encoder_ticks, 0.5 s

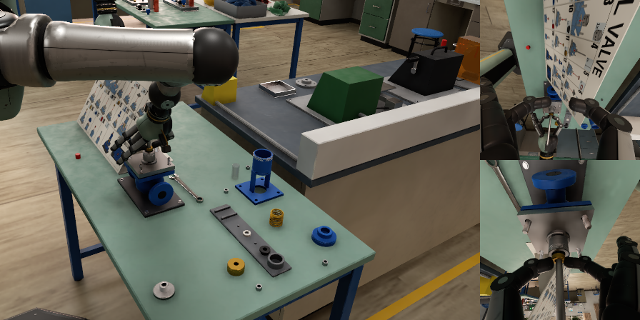R joints 93 34 -116 116 -39 -3 -12, 435 -3 155, 0 48 -88, -100 0 0, 13, tips 0 -18 129, 23 91 138, 0 13 130, -23 91 138. L joints 130 64 -128 116 -70 24 -38, 463 301 303, 0 -25 -97, 100 0 0, 24, tips 0 22 129, 23 -102 130, 0 -20 131, -23 -102 130. Torso joints 783. Base. Camera -8 -1040 778, 51 70 -50, 83 -56 7
3111,2432,728,3373,1607,2017,1910,13,0,-18,129,23,91,138,0,13,130,-23,91,138,3525,2772,593,3366,1254,2319,1611,24,0,22,129,23,-102,130,0,-20,131,-23,-102,130,783,0,0,2048

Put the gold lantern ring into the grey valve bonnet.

3102,2430,725,3367,1612,2010,1900,0,0,-16,128,23,90,139,0,10,129,-23,91,138,3525,2771,593,3366,1254,2319,1611,24,0,22,129,23,-104,129,0,-20,130,-23,-104,129,783,0,0,2048
